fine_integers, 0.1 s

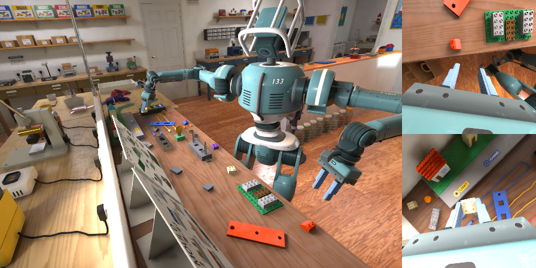R 186 -723 166, 20 -37 -91, -87 -49 1, 30. L 355 300 98, 21 -25 -95, -75 -66 1, 43. Base. Camera 983 290 583, -72 -53 -45, -57 82 -6
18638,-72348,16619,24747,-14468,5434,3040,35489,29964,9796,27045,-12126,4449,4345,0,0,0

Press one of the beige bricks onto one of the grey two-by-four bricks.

20722,-66878,18323,26139,-12495,5619,0,35492,29964,9870,27046,-12130,4458,4345,-5,17,1
